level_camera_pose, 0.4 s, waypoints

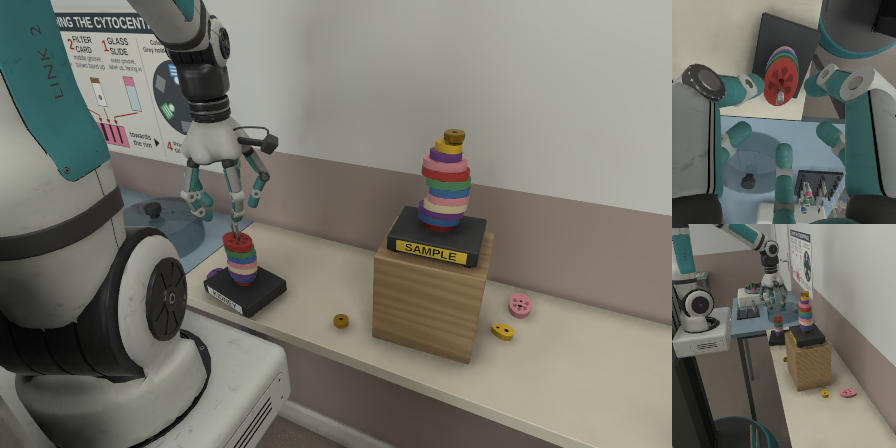R -194 321 615, 0 100 2, -97 0 -24, 65, tips 0 -41 147, 39 -12 147, 24 33 147, -24 33 146, -39 -12 147. Camera 523, -2 51 86, 100 3 0
R451580404500600502403500476065t500500500i500500500m500500500r500500500l500500500

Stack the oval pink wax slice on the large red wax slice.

R479561401500600502401500486065l499500500
